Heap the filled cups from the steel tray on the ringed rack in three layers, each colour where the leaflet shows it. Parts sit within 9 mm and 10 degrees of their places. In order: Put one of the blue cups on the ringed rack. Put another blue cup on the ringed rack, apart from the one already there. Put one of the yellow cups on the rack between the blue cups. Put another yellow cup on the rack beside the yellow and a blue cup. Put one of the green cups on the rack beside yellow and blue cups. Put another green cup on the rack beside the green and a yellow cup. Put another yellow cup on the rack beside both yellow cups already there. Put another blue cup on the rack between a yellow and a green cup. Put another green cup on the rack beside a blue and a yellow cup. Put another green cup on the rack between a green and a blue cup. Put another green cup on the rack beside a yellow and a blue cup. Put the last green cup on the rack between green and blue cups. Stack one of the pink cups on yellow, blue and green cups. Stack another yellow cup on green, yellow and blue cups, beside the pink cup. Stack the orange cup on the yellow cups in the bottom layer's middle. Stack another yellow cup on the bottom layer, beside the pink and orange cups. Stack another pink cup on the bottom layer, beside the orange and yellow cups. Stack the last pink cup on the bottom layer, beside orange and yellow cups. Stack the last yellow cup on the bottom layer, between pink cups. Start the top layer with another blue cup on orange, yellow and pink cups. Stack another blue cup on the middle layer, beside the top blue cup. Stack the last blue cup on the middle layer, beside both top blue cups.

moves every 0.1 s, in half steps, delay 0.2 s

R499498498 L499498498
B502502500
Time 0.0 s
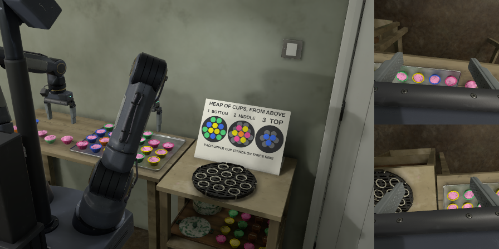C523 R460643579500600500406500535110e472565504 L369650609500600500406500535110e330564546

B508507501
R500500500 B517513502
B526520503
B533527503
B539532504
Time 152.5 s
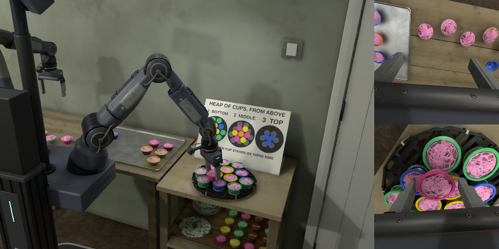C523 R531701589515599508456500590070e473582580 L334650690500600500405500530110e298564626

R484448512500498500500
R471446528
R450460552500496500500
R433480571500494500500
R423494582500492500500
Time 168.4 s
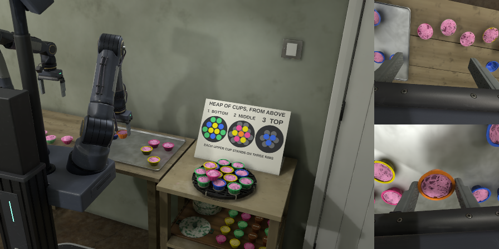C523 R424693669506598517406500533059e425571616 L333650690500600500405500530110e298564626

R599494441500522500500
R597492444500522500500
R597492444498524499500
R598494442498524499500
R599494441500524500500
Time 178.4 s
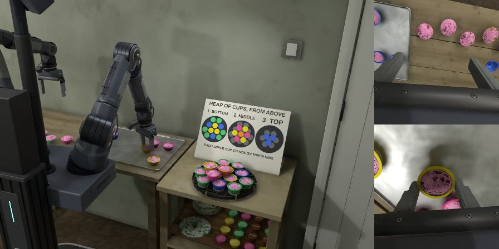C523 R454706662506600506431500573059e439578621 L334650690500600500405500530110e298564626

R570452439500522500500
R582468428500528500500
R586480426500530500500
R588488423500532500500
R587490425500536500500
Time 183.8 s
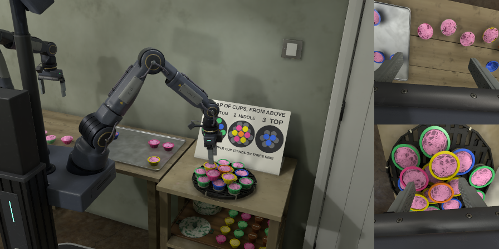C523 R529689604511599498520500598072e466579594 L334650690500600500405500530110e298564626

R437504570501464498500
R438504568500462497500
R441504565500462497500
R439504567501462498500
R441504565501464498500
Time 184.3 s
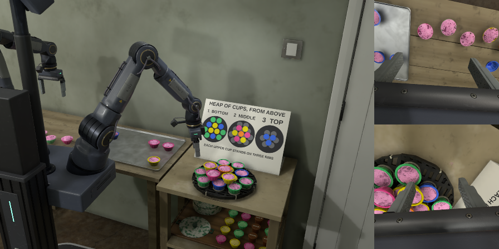C523 R512691623513599502485500599072e459575597 L334650690500600500405500530110e298564626

R441506565501462498500
R441506565501462498500
R441504565501464498500
R438504568501462498500
R435504568501462498500
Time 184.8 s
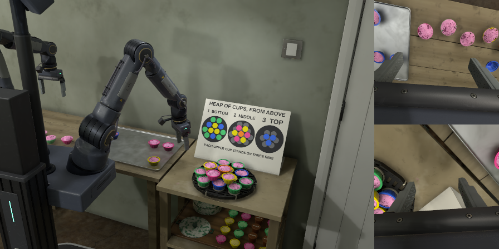C523 R496692640513599507453500588072e454573601 L334650690500600500405500530110e298564626

R434506570501462498500
R431506576501462498500
R430506577503464500500
R425510583503466500500
R429514579501470498500
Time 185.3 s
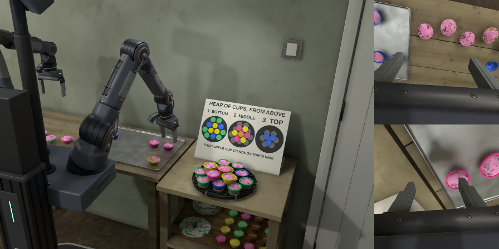C523 R479694660511599512425501566072e449575609 L334650690500600500405500530110e298564626

R435518571501474498500
R446522556503480500500
R460526540502488501500
R477526523500494500500
R489516509500496500500
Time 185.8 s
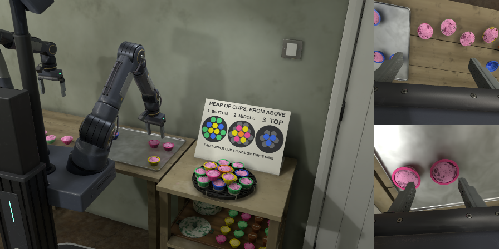C523 R462699679508599515412500547072e444580621 L334650690500600500405500530110e298564626

hold
R501498498
hold
hold
hold
hold
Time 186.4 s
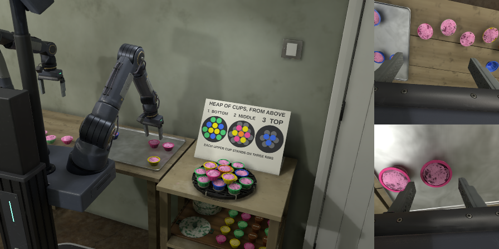C523 R460702681508599515411500545072e443583625 L334650690500600500405500530110e298564626

R501500498
hold
R500500497
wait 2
R500520497
R500540497
R500542497
R500530497
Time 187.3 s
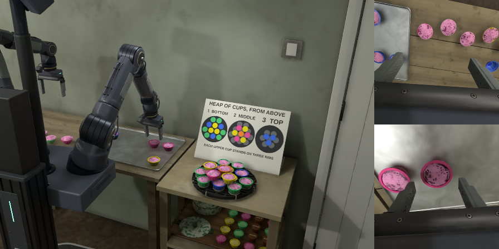C523 R460705681508599515411500545072e443585627 L334650690500600500405500530110e298564626

R498516499
hold
hold
R500498497502500501484
hold
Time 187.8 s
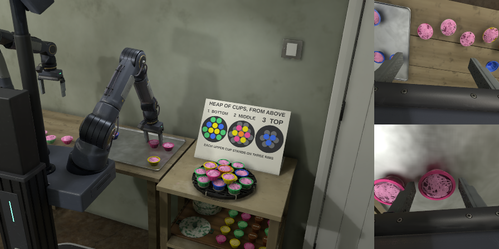C523 R460711681508599515411500545072e444588630 L334650690500600500405500530110e298564626

hold
hold
hold
hold
hold
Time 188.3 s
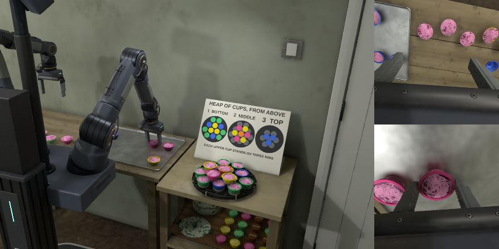C523 R460711681507599516411500545059e444588629 L334650690500600500405500530110e298564626

hold
R500482500
R501464498
R511444491501502498500
R521436479498506499500
R544438459500510500500
R565450440500512500500
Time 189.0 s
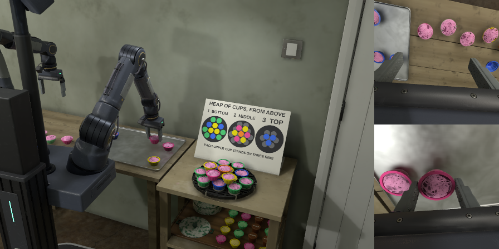C523 R462702680508598516411500546059e444584625 L334650690500600500405500530110e298564626

R579468431500514500500
R583480426500516500500
R584486425500516500500
R581490425500518500500
R584492425500520500500
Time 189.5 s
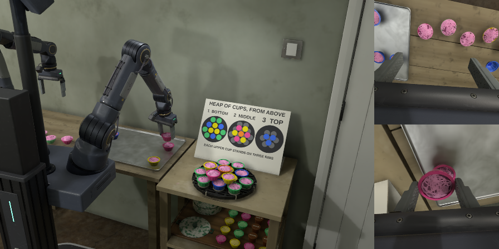C523 R480693663510598515418500557059e450576610 L334650690500600500405500530110e298564626

R584492425498520499500
R583490426498520499500
R584490425500522500500
R584492425500522500500
R584492425500522500500
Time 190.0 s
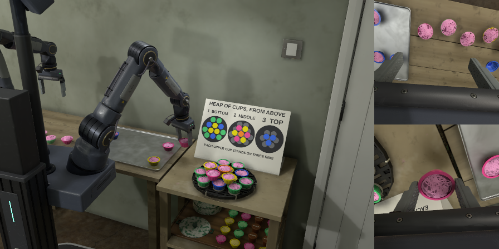C523 R505690642512598512430500572059e459575597 L334650690500600500405500530110e298564626

R584492425500522500500
R581490425498522499500
R581490425498520499500
R583490426501520498500
R584492425501518498500
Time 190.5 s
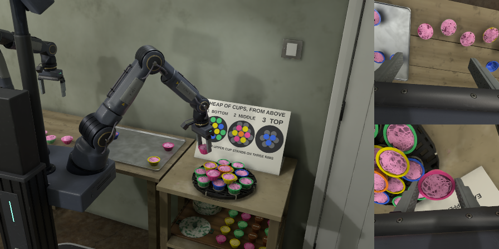C523 R525689624514599509445500583059e465577592 L334650690500600500405500530110e298564626

R581492425500516500500
R581496425498516499500
R580498427500514497500
R571502434501512498500
R560506443500508500500
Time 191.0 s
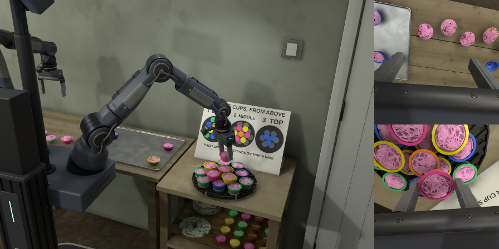C523 R550688603516598507459500591059e476586587 L334650690500600500405500530110e298564626

R543514460498506499500
R528520474
R512512489
hold
hold
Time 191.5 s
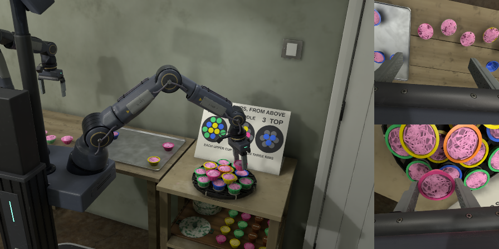C523 R560692593516598506464500593059e483594585 L334650690500600500405500530110e298564626

R496498499
R496502499
R496518499
R496536499
R496540499
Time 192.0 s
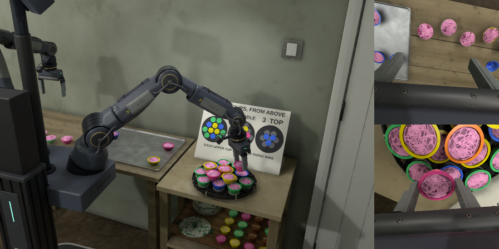C523 R560693593517598506464501593059e483595585 L334650690500600500405500530110e298564626

R497532500
R498520499
R498510499502500501511
R498502499
hold
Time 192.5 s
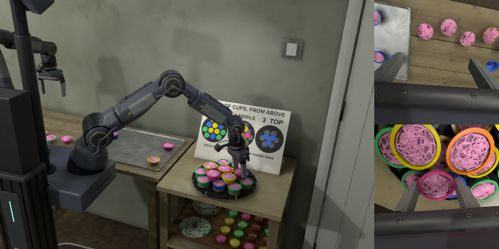C523 R560701593516598506464500593059e486598585 L334650690500600500405500530110e298564626

hold
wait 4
R496496499
hold
hold
hold
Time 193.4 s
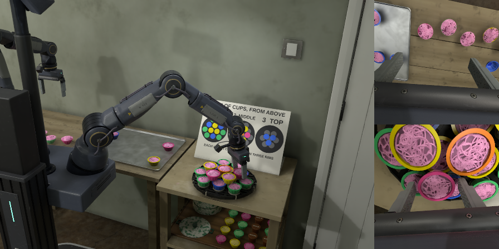C523 R560701593516599507464500593070e486599585 L334650690500600500405500530110e298564626

R497480500
R496462502500500500508
R484448512500498500500
R469446526500496500500
R447456549500492500500
R428476567500488500500
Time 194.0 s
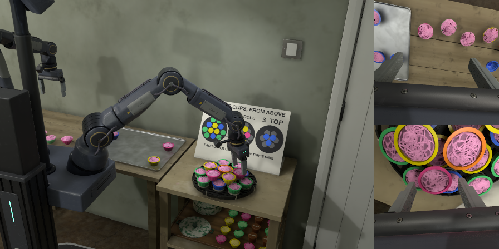C523 R558693595516599507463500593070e481592585 L334650690500600500405500530110e298564626

R418492579500484500500
R416502581500484500500
R418506579500482500500
R416506581500480500500
R418506579500480500500
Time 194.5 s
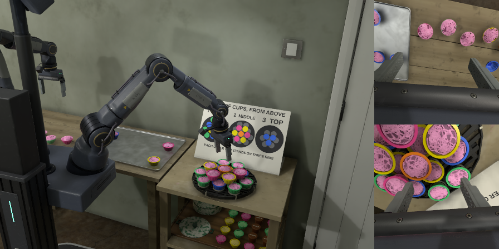C523 R541689612515598508453500588078e473583589 L334650690500600500405500530110e298564626

R416508581502478501500
R419508578502478501500
R419506578500478500500
R416506578500478500500
R418508579500478500500
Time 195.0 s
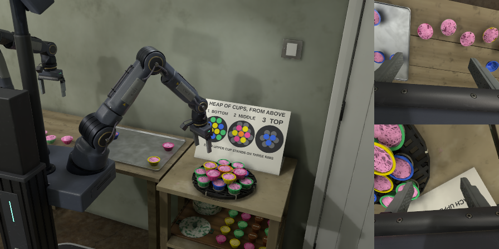C523 R517692636513598511436500576078e464578597 L334650690500600500405500530110e298564626

R418508579500480500500
R419508578500482500500
R416510581502482501500
R419514578500484500500
R431518567500488500500
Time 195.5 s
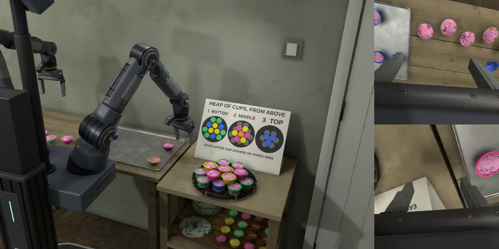C523 R498694655512598513424500565078e458578606 L334650690500600500405500530110e298564626

R439524558500490500500
R457528540502492501500
R475528523
R491516508
R496504502
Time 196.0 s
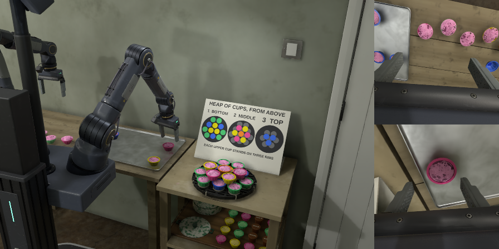C523 R480700672510599514417500556078e452582618 L334650690500600500405500530110e298564626

hold
hold
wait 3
R501500498
hold
hold
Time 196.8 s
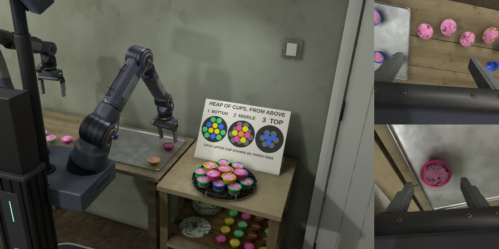C523 R479702673509598515417500555078e452583620 L334650690500600500405500530110e298564626

hold
R500520497
R498540496
R498544496
R498530499
R500514500
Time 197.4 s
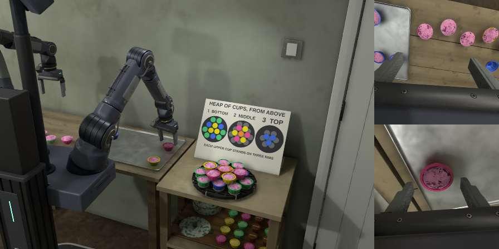C523 R479708673509598515417500555078e453587623 L334650690500600500405500530110e298564626

R500504497
hold
R500498497500500500478
hold
hold
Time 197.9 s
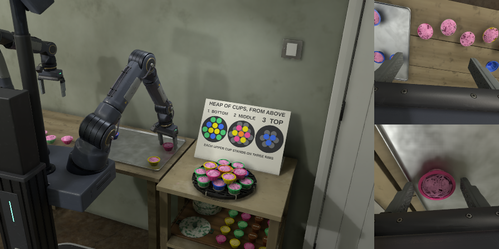C523 R479711673509598515417500555078e454589624 L334650690500600500405500530110e298564626

hold
hold
hold
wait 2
R498482499500500500497
R500462500500500500497
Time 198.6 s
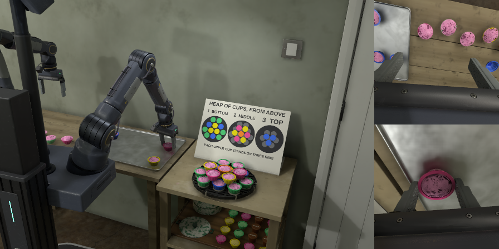C523 R479711673509598515417500555059e454588624 L334650690500600500405500530110e298564626

R508444491500500500497
R521434479
R544436459
R564446442
R576464431500502500500
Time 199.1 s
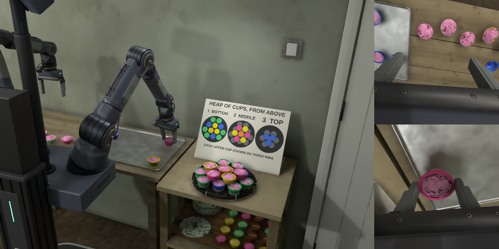C523 R481701671509598515417500555059e453582618 L334650690500600500405500530110e298564626

R581474425
R580484427498502499500
R580486427498502499500
R580486427501504498500
R583486424
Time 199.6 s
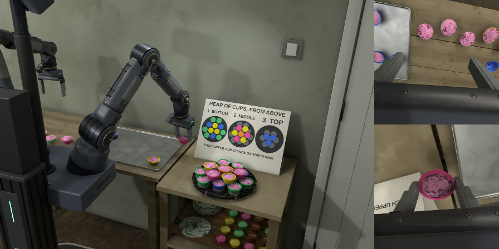C523 R503691652510599514417500556059e462578600 L334650690500600500405500530110e298564626

R581488425500502500500
R581488425
R583490424498502499500
R579494428
R573500431500502500500
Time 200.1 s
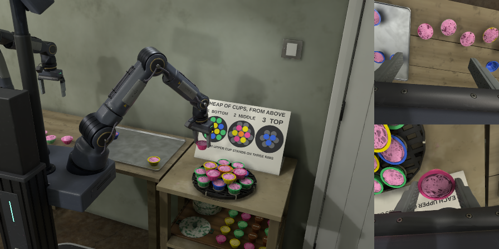C523 R525688632510598514418500558059e469580590 L334650690500600500405500530110e298564626

R561506442
R541514459
R525518474
R512512486
hold
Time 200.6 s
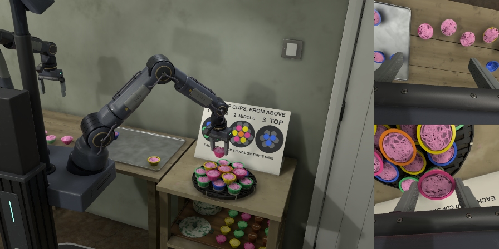C523 R540690618510599514419500559059e476586587 L334650690500600500405500530110e298564626

hold
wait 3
R497496500
hold
hold
R497498500
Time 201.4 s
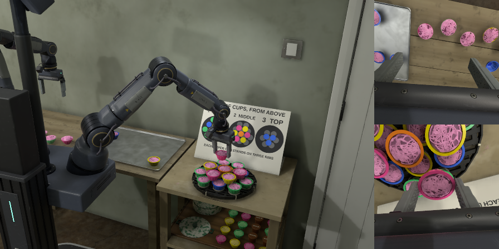C523 R542691617510599514419500559059e477587586 L334650690500600500405500530110e298564626

hold
R498502499
R498520499
R498538499
R497542497
R500532497
R498520499
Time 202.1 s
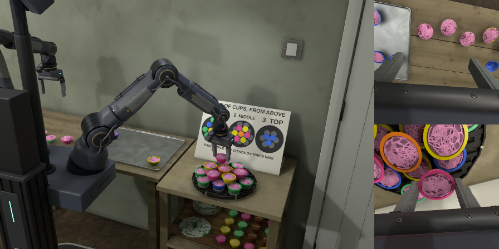C523 R542698617510599514419500559059e479590587 L334650690500600500405500530110e298564626

R498510499501500498511
hold
hold
hold
hold
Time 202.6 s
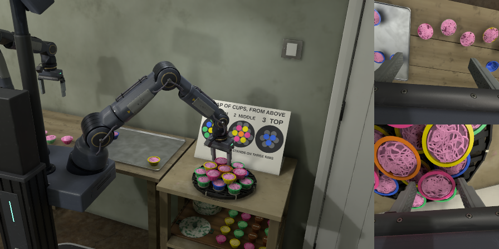C523 R542701617511598514419500559070e481592588 L334650690500600500405500530110e298564626

hold
R498482499
R496466499500500500508
R485448502
R467446508
R437458514499502502500
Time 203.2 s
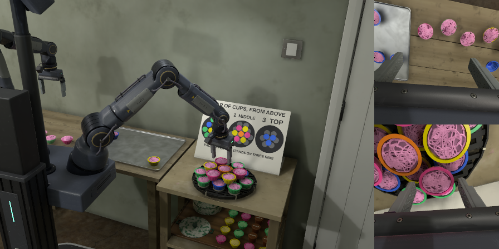C523 R542697617511598514419500559070e479590587 L334650690500600500405500530110e298564626

R411478520497504503500
R401492522
R397500524497504500500
R398506523496504502500
R400510524496504505500
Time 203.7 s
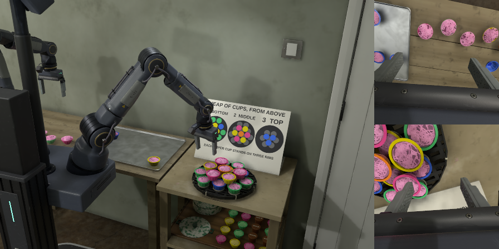C523 R522690622510599513420500561078e468578586 L334650690500600500405500530110e298564626

R398510525
R398510523497504503500
R397510524497504503500
R397512524497504503500
R401514522497504503500
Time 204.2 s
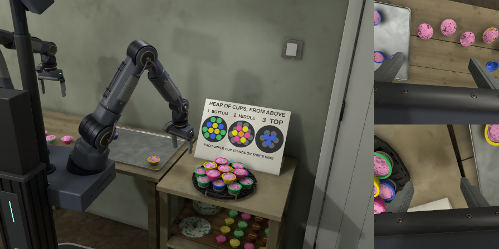C523 R492693629508599509423500564078e456571590 L334650690500600500405500530110e298564626

R399518521497504503500
R412522519497502503500
R427524516
R451526510499502502500
R471526506
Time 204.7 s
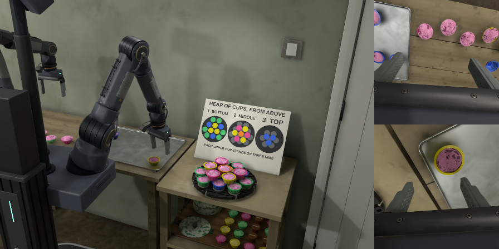C523 R468698635506600507425500566078e449570599 L334650690500600500405500530110e298564626

R486516501
hold
hold
R500500500
R500500500
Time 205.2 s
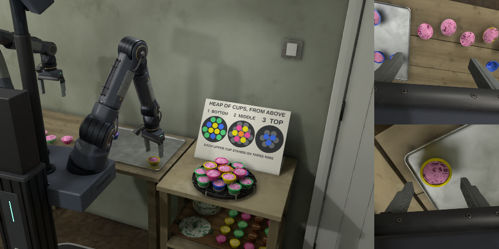C523 R464702636506600506425500566078e448572604 L334650690500600500405500530110e298564626

R500502500
R501520498
R500540497
R500542497
R500530497
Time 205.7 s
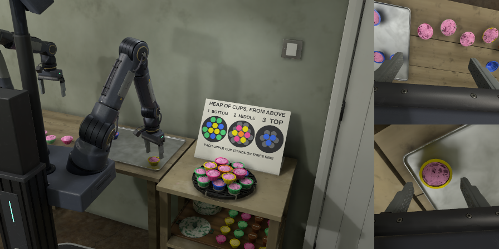C523 R465705636506600506425500566078e449573606 L334650690500600500405500530110e298564626

R500516497
hold
hold
R498498499500500500478
hold
hold
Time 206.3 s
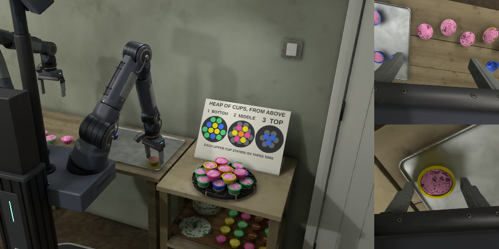C523 R465711636506600506425500566078e451577612 L334650690500600500405500530110e298564626

hold
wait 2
R500498500500500500496
hold
hold
R500500497
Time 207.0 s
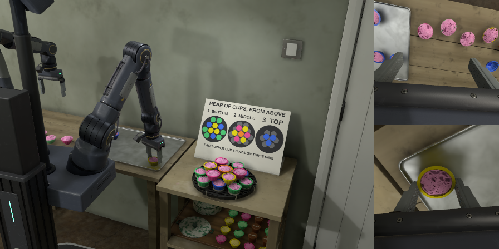C523 R465711636506600506425500566059e451577612 L334650690500600500405500530110e298564626

hold
R500496497
R500482497
R500464497
R511446494
R528434490500502500500
R560438483
